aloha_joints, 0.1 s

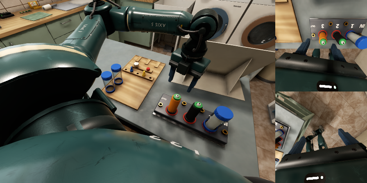R joints 0 122 12 124 -58 81 -123, 327 -336 294, 1 -1 -100, -38 -92 1, 110. L joints 95 50 -89 114 -85 93 -109, 412 194 196, 0 0 -100, 13 -99 0, 71. Torso joints 433. Base. Head 50 49. Camera 80 59 517, 42 50 -76, 76 -65 0
[1.653, 0.876, -1.548, 1.993, -1.490, 1.630, -1.896, 0.65, 0.000, 2.131, 0.211, 2.159, -1.008, 1.420, -2.141, 1.00, 0.433, 0.000, 0.000, 0.000, 0.865, 0.859]

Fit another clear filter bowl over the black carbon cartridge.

[1.642, 1.054, -1.541, 2.053, -1.498, 1.642, -1.882, 0.65, -0.001, 2.131, 0.211, 2.159, -1.008, 1.420, -2.141, 1.00, 0.433, 0.000, 0.000, 0.000, 0.863, 0.859]
